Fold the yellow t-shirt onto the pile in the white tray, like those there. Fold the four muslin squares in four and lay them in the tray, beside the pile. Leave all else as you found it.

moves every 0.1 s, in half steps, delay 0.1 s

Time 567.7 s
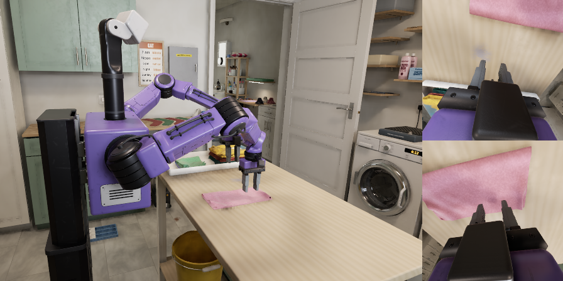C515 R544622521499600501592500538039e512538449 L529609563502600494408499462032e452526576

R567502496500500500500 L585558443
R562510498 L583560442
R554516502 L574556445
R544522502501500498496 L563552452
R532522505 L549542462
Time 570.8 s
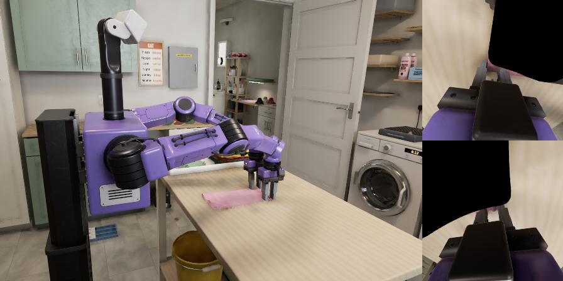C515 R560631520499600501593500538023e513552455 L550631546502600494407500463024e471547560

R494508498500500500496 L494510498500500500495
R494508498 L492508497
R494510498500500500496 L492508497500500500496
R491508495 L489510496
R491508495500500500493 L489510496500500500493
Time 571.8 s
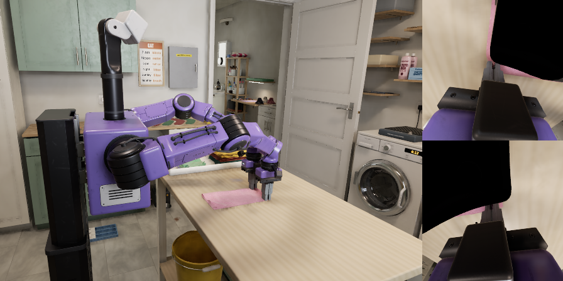C515 R557631519499600502593500537005e514548452 L548631545503600493407500463005e470544561

hold
L498508499
R501510498
hold
hold
L500510500
hold
hold
R500508500
hold
R500510500 L499508502
hold
hold
L500510500
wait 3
L500508500
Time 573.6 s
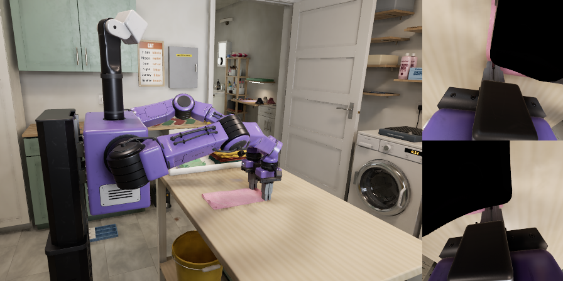C515 R557631519499600502593500537005e514548453 L548631545503600493407500463005e470544561

hold
hold
L500510500
R501508498
hold
hold
R500510500 L499508502
hold
hold
L500510500
hold
R501508498
hold
R501510498 L500508500
hold
hold
L500510500
hold
hold
hold
hold
L499508502
hold
L500510500
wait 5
L500508500
hold
hold
R497490497497500501500 L496490499
R493474496 L492472497
R493472496497500501495 L492470499
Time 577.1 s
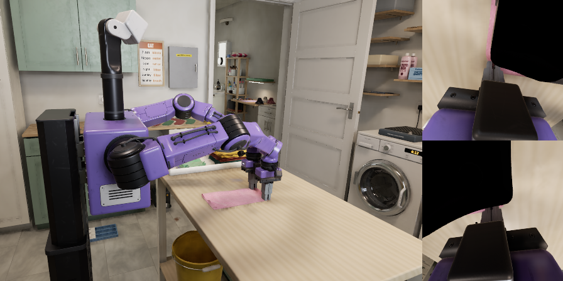C515 R557630519499600501593501537004e513547452 L547630545502600493407500463005e470543561

L492476497
R496488499
L498498499
hold
hold
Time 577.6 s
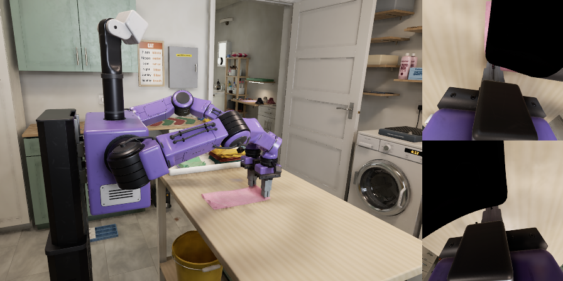C515 R556627519499600501593501537002e513545452 L547627545502600493407500463005e469540562

hold
hold
hold
R494494498501500498500 L496494499501500498500
R489486496502500494500 L489484496501500496500
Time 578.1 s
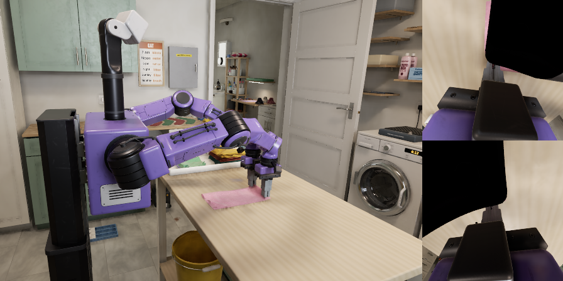C515 R556627519499600501593501537002e513545452 L547627545502600493407500463005e469540562

R480474491503500492500 L482472492503500492500
R474464489504498489500 L472462488505500491500
R468458487506498489500 L467458485506500489500
R467456486506500487500 L465456486506500489500
R465458486506500487500 L463460485505500487500
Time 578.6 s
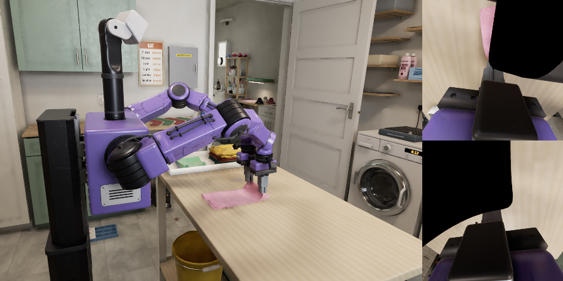C515 R551620517506600504592493538002e512534446 L542620543509600496407507463005e463530563

R461460484505500487500 L461462484505500487500
R459464484505500487500 L459464484505500487500
R457468483505500487500e475446468 L458466481505500487500
R455472483507500486500 L456470481506500487500
R455474483507500486500 L454474480507500486500
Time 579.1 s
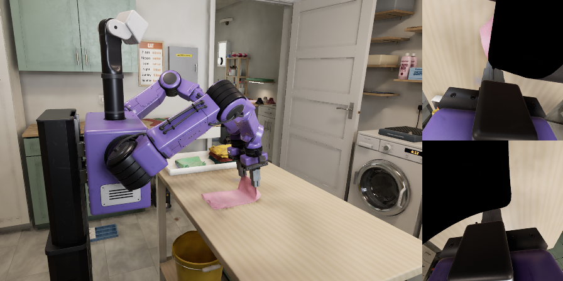C515 R543613514516598508591483537002e507522440 L534613539519598500409517463005e454518563

R454478480507500486500 L451478481507500486500
R454480480505500485500 L451480481507500486500e455452483
R455484483505500487500 L455484483505500487500
R461488484504500489500 L459488484504500489500
R470494488503500491500 L467494486503500491500
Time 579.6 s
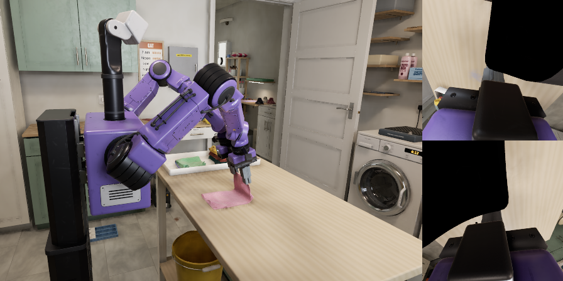C515 R534609510525596512589472536002e499512436 L524609536528596504411528464005e445508560

R478496490503500492500 L476498490
R486498493 L486498493
hold
hold
hold
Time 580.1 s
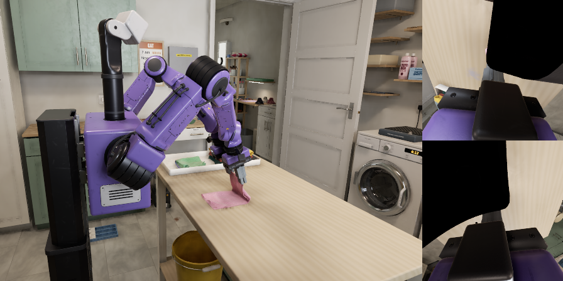C515 R531609509528595513588469536002e496509436 L521608534531595505412531464005e443505557

hold
Le501504511
Le502518537
Le506532563
L500500500501500498500e506546580
R497502501 L498502499e505550578
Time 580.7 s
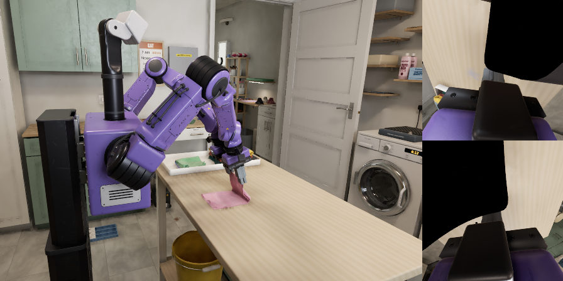C515 R531609508528595513588469536002e496509435 L521608534531595505412530464005e443507562

R491504497501500498500 L492504497501500496500e500534551
R481508494502500494500 L483508494502500494500e493510521
R470510488505500491500 L470512488503500491500e489488496
R461516484506500487500 L459516484505500487500e484474480
R455518483506500487500 L451520481505500485500e485468470
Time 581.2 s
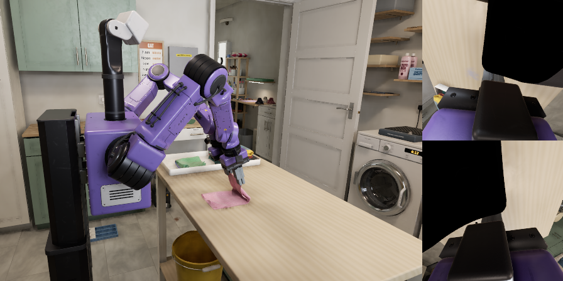C515 R529610508531594514587466535002e493507436 L519610534533594506412533465005e443513571

R453522484507498486500 L451524481505500485500e486466459
R455524484507500486500 L451526481507500486500e492466451
R456526481505500485500e420476549 L453528482507500486500e495470447
R456528481505500487500e426484549 L453528482506500487500
R456530481504500489500e433492547 L455530483505500487500
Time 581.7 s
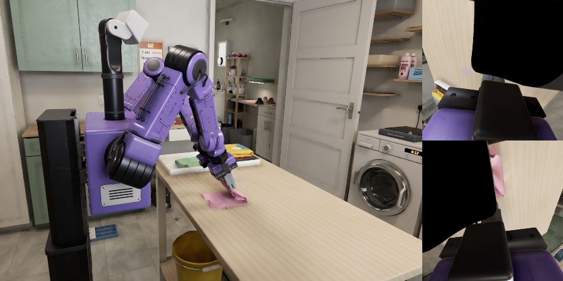C515 R520615504541589518583455534002e477500445 L509615529544589511417545467005e441505561

R458534481506500489500e438498546 L456534481504500489500
R458536481506500489500e452504543 L457536483504500489500
R460538482504500489500e476508534 L457538483504500489500
R462536483504500489500e507514522 L462536483504500489500
R466534488505500491500e535516510 L465534484503500491500
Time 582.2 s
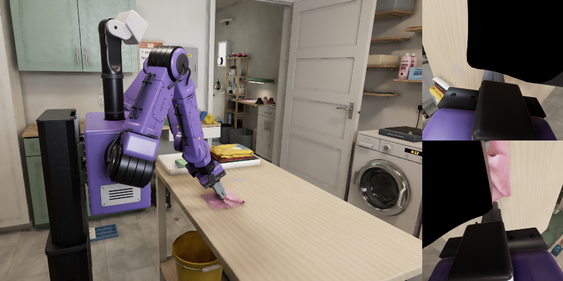C515 R512621501547586521579448532002e469500452 L501621527550585513421552468005e443505556

R472530490504500493500e547518504 L471528486503500491500
R477524492504500493500e546518501 L477524488
R483516494e538516500 L484518492502500494500
R488510498e523510500
Re510506501
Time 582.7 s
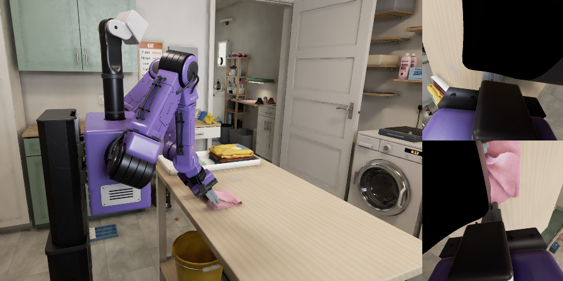C515 R506627499552582523576443531002e476504454 L495627524555582515424557469005e449508553

L498502499
R500500500
hold
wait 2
R501498498498500506514e510498491
R501498498496500511500e518498479
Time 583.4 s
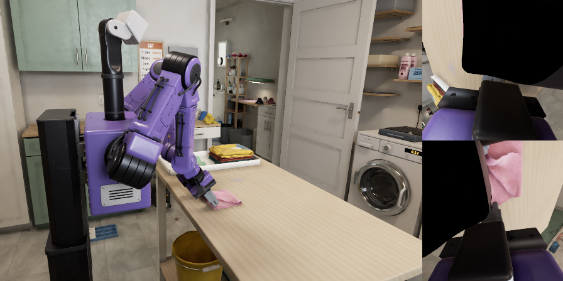C515 R506627499552582523576443531007e478504453 L495627524556582515424558469005e450509553

R499496497491500520500e534498461
R499496497488500528506e549504449
R496496499486500533500
R496496499486500535505
R496498499485500537500
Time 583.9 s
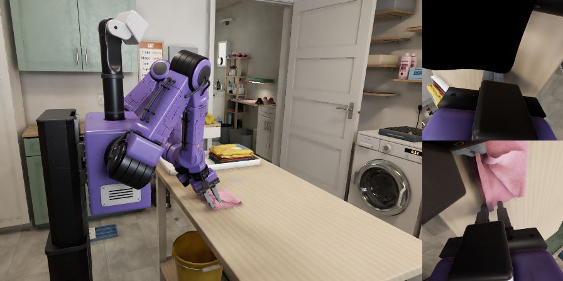C515 R505626498536592516585460534027e486505444 L495627524556581515424558469005e450509553

R496498499485500537500
R496502499485500537500
R496506499485498537500
R496510499485498537500
R493512496486500535500
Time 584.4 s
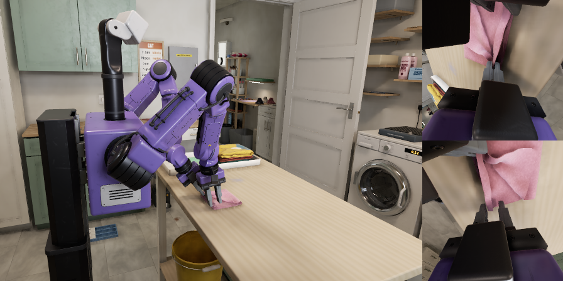C515 R505627498514599507592484537027e498511436 L495627524556581515424558469005e450509553

R482510492489500526500
R469506485e517516487
R456502481497500508500e501498492
R453498477e492488491
R464486477e486480485
